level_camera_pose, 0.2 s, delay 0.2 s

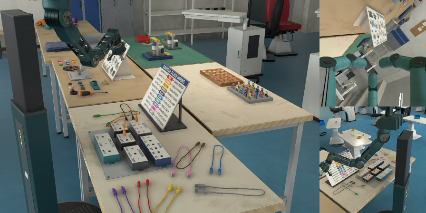R -269 598 2469, -6 37 93, -36 -87 33, 28, tips 0 -22 137, 19 11 137, -19 11 137. Base. Camera 1744, 0 37 93, 100 0 0
R433649867494537593464413533028t500500500i500500500m500500500 B500500500

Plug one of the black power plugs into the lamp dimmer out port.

R434668847471563571437431535028
